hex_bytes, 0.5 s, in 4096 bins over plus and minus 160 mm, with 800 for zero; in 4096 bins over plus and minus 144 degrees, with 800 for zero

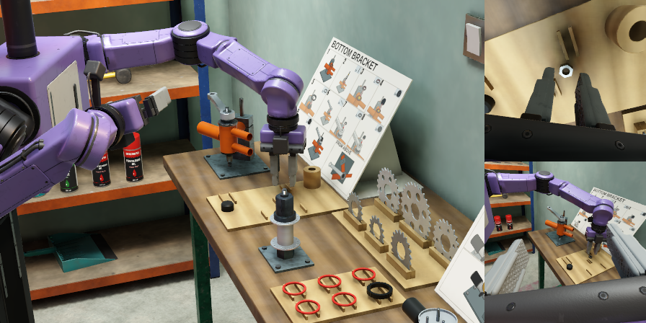R -196 431 1305, 26 7 96, 93 -29 -23, 94. L 65 733 1648, 0 100 0, 98 0 -20, 27. Camera 1645, -1 38 92, 100 4 0

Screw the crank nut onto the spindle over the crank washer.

8008008008008008000008088049088018007F9B54
